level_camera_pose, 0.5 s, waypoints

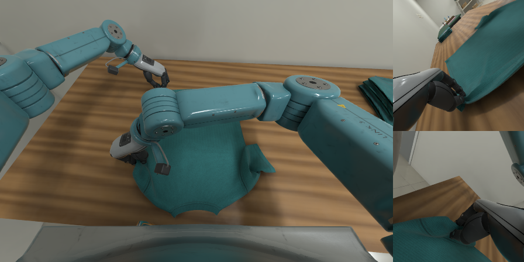R -165 401 150, 0 100 0, -100 0 0, 0, tips 14 35 125, 21 48 125, 8 50 125. L -151 421 468, 0 100 2, -100 0 -9, 0, tips 14 -46 122, 22 -54 125, 2 -54 125. Base. Head 0 58. Camera 463, 0 85 53, 100 0 0
R459600287500600500400500500000t500500500i500500500m500500500 L462605367500600502400500491000t500500500i500500500m500500500 B500500500 E500500

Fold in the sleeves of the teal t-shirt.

R465594288500600500400500500000t505538481i497477488m497488493 L465602367500600503400500492000t505474486i497521489m502511494
